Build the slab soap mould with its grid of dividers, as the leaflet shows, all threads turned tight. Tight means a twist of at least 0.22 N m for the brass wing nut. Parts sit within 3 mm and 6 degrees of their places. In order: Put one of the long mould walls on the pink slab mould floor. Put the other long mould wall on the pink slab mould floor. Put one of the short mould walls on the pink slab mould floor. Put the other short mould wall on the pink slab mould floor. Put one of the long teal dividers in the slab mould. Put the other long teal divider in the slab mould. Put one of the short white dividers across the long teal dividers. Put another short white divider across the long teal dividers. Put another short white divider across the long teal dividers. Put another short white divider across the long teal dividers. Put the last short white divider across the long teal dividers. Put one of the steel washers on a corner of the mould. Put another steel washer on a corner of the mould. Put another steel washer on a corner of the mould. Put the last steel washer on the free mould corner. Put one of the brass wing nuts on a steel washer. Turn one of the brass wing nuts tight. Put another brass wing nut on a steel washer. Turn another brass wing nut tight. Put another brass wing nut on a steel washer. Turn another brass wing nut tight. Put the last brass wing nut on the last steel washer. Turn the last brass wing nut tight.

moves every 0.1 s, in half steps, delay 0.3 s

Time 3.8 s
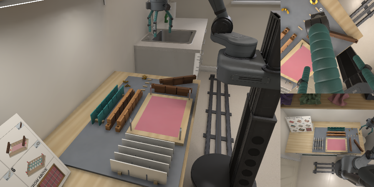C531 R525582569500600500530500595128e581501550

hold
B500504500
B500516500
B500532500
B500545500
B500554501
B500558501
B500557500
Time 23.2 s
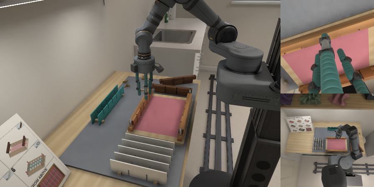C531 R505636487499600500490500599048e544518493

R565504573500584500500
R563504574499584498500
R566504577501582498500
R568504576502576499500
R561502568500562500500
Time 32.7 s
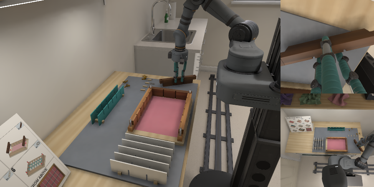C531 R558655561500600500573500568034e577528543

R500494500
R500466500
R500434500
R500410500
R498404494
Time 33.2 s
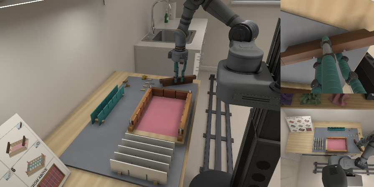C531 R558654561500600500573500568033e578526542

R490418472499490498500
R480436443499480498500
R469466413499466498500
R464490396500454500500e482486443
R460500389498442501500e477488442
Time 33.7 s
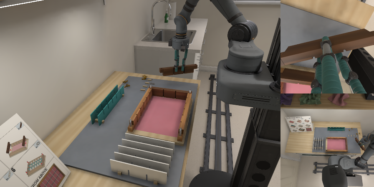C531 R557632558500600500570500571033e585510531

R462500388498436499500e473492443
R462500388498432499500
R462500388498428501500
R460500389498422501500
R460500389498420501500
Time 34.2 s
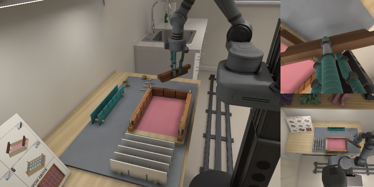C531 R547629529500600501528499596033e578507515

R459500387498418499500
R459500387498418499500
R459500387498418501500
R459500387498418501500
R460498389498420501500
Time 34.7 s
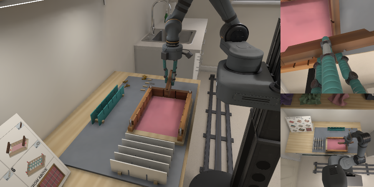C531 R537629499500600501455499590033e568506499

R460500389498424501500
R460500389498428501500
R462500388500432500500e464518433
R460498389498438501500e467522437
R463498392498444501500
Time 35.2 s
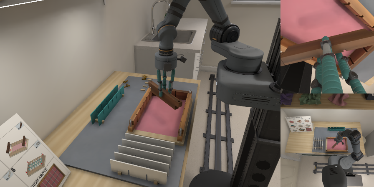C531 R526629468500600500406500535033e557508481

R466498402498456501500
R471502419499468502500
R480510445499480502500
R490518472498490501500
R495512491498496501500
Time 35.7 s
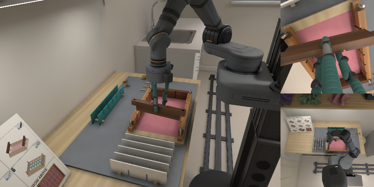C531 R516629440501600501401501485033e548514464

hold
hold
hold
R500518500
R499536498
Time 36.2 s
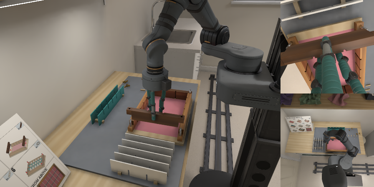C531 R514632434500600500403500477033e546516461

R499540498
R500532500
R500526500
R502524499
R501524498
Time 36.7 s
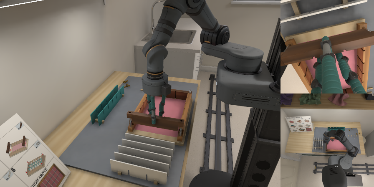C531 R514639434500600500403500477033e543520458

R499524498
R499514498
hold
R499500498
hold
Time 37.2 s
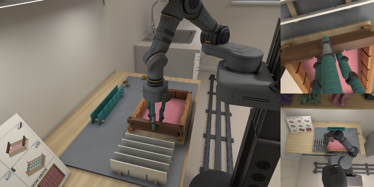C531 R514646434500600500403500478033e541524456

R499502498
R499514498
R499526498
R499524498
R499516498500500500515
hold
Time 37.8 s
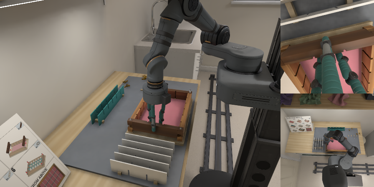C531 R514649434500600500403500478033e540526456

hold
hold
hold
hold
R501496502
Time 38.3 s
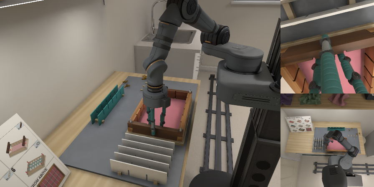C531 R514651433500600500403500478048e539528455

R500478500
R500458500
R502446499
R497442505500502500500
R475454530500514500500
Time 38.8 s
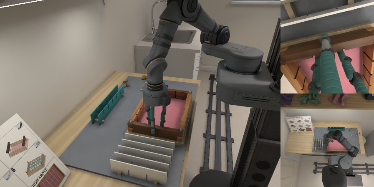C531 R514646433500600500403500478048e541524456

R454470559500526500480
R438488580500542500500e476506553
R430500589500554500500e468516555
R428504591502564499500e465522554
R428504591502568499500
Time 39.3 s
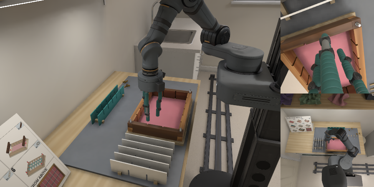C531 R506636444500600500400500496042e541519466

R428504589501572502500
R426504592501576502500
R428504591501574502500
R426504592501572502500
R428504589502566501500
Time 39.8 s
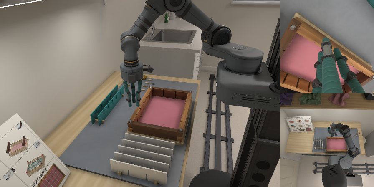C531 R486637469501600500418501558028e530525481

R429504587502562501500
R437504576501550502500
R446502567501536502500
R458500549502524501500
R472500533502514501500
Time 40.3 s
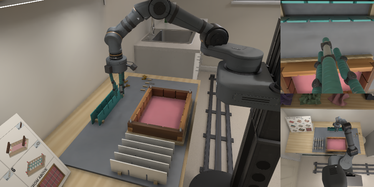C531 R467638492501600499465501594028e519535493

R485502515501506502500
R495500505
hold
hold
R498524501
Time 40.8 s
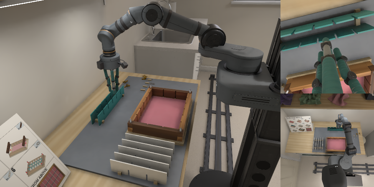C531 R461638501501600500478501597028e514540496

R499548502
R499554502
R499546502
R500538500
R500532500
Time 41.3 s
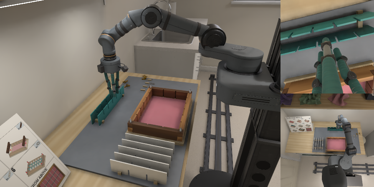C531 R461646501501600500477500597028e513545496

R500518500
hold
hold
R500498500500500500472
hold
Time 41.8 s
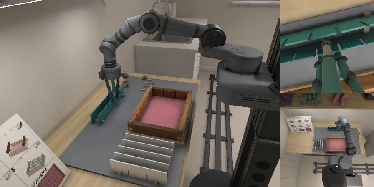C531 R461653501500600500477500597028e512549497

hold
hold
hold
hold
hold
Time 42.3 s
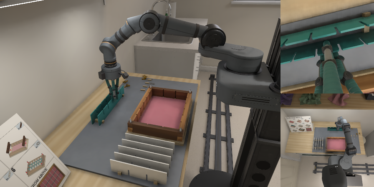C531 R461652501500600500477500597010e512549497

hold
R499494498
R499468498
R500440500
R502416501
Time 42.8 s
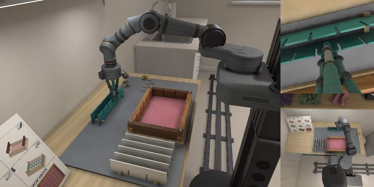C531 R461652501500600500477500597009e512549497

R506410498e523450500
R521416492e533444499
R544430485e545436498
R574460477e562434497
R599486470e572436496
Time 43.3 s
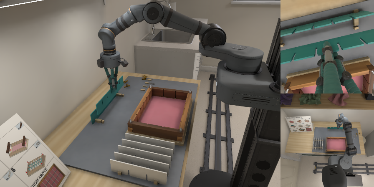C531 R462632500500600500477500597009e517535496

R609500467e576442495
R609500465499500498500e575452493
R609500465
R609500465
R607500465
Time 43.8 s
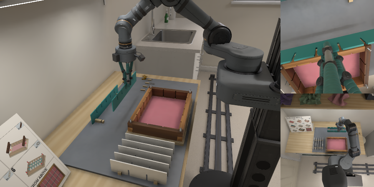C531 R487627493499600501477499597009e537519495

R603500467
R589502470
R573506477
R544518485
R517528495
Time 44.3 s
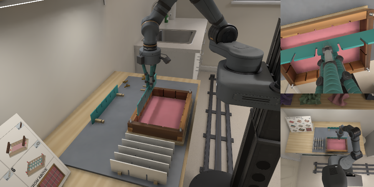C531 R515627484499600501477499597009e555509492

R502522499
hold
hold
hold
R500512500
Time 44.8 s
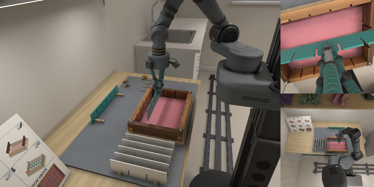C531 R521631482500600500477500597008e555510490

R501522502501500502500
R501522502
R500516500
R500514500
R500514500
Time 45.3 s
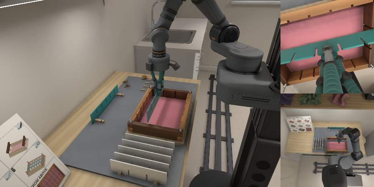C531 R521635482499600501477499597008e554512490

hold
R500502500
hold
hold
R500522500
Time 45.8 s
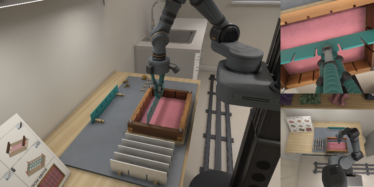C531 R521637482499600501477499597008e552513490

R500544500
R499546498
R499536498
R500524500
R501514502500500500519
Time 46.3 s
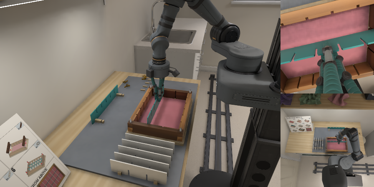C531 R521645482500600501477499597008e548518488

R501506502
hold
hold
hold
hold
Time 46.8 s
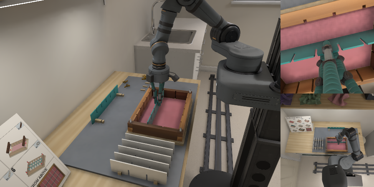C531 R521648482500600500477499597021e545521488

R500496500
R500478500
R500458500
R502444499
R494442502
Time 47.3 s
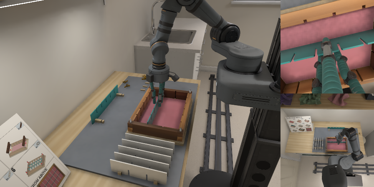C531 R521646482499600501477499597028e546519488

R463456510
R429474520
R402494530
R391506533e440544517
R387508534e434548515
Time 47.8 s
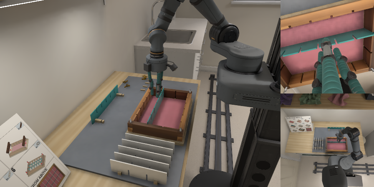C531 R513634484499600500477499597028e549513491

R391508535
R389510534501500502500
R387510534
R388508536
R391508535
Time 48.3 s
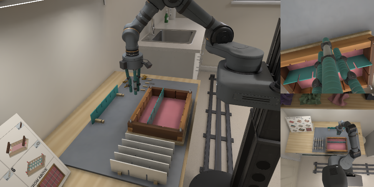C531 R484635493501600500478500597028e530525495

R402508530
R413508525
R435506519
R456504513
R477502509
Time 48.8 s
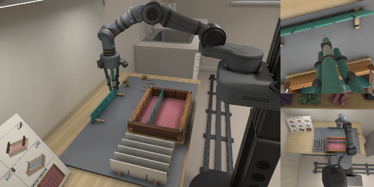C531 R457637502501600500477501597028e512543496

R491500505501500502500
hold
hold
R500526500
R501548502
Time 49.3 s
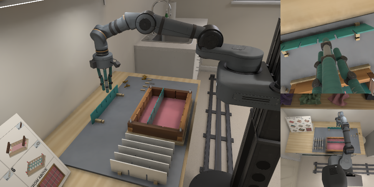C531 R451638504500600500477500597028e508549495

R501554502
R499546502
R498538501
R498530501500500500472
R500518500
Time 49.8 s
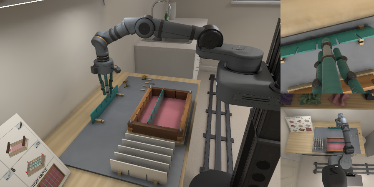C531 R451648504500600500478500597028e507555495

hold
hold
hold
hold
hold
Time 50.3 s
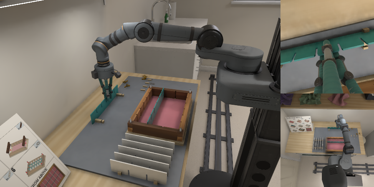C531 R451652504500600500478500597012e506559495

hold
R500494500
R500468500
R500438500
R500414500
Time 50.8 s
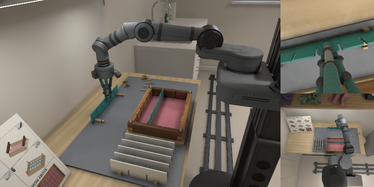C531 R451652504500600500478500597009e506558495

R506406498
R526416490e530434502
R551434483
R581462477
R603486468
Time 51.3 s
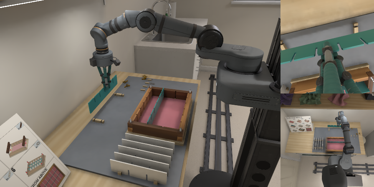C531 R453631503500600500477500597009e510543495

R612498462
R612500464
R612500464
R612500464
R612500464
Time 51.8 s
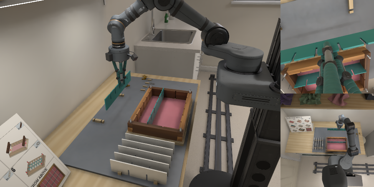C531 R479626495499600501477499597009e530522495

R612500464
R610500464
R609500465e570472490
R609500465
R609500467
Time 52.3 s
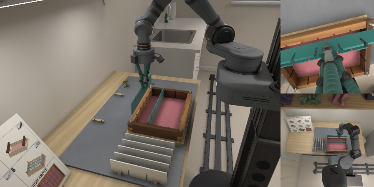C531 R509626486499600500478499597009e550510492

R594502471499500498500
R576508474
R544520485
R517528493
R502520499
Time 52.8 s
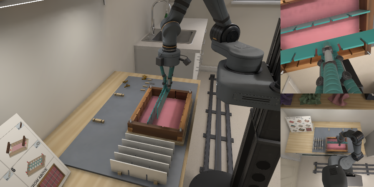C531 R535627478499600501477499597008e566504489

R500508500
hold
hold
R500510500
R500522500
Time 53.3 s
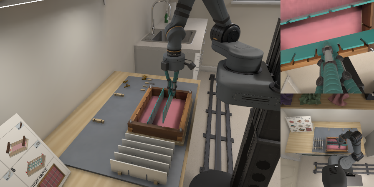C531 R538631477500600500478500597008e564505487

R500522500501500502500
R499518498
R500514500
R500512500
R500508500
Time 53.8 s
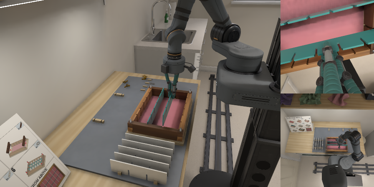C531 R538636477499600501478499597008e561508486

R500504500
hold
hold
R500522500
R500544500
R500544500
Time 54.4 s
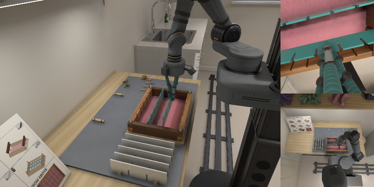C531 R538638477499600501477499597008e560509485

R499534498
R500522500
R500514500500500500519
R500508500
hold
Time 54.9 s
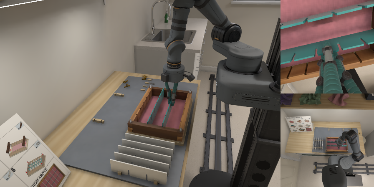C531 R538647477499600501477499597008e553516483

hold
hold
hold
R500496500
R500478500
